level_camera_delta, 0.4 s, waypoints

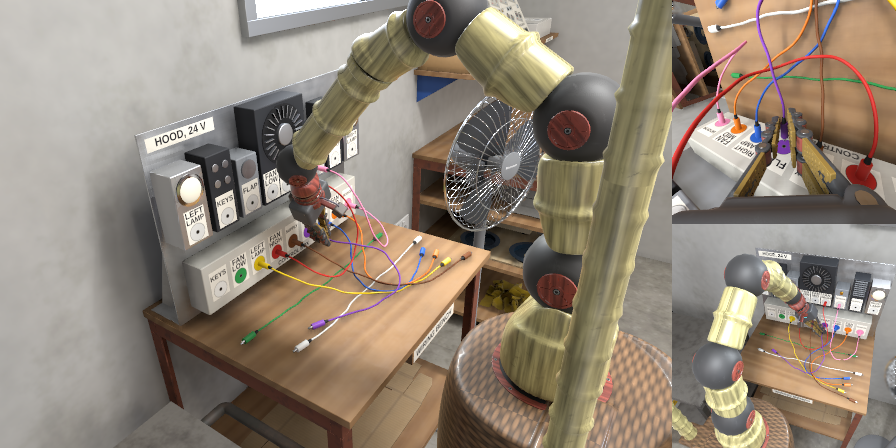R -57 596 1077, 13 85 51, -50 50 -71, 11. Camera 679, -2 47 88, 100 4 0

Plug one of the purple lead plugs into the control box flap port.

R499501499500500500489
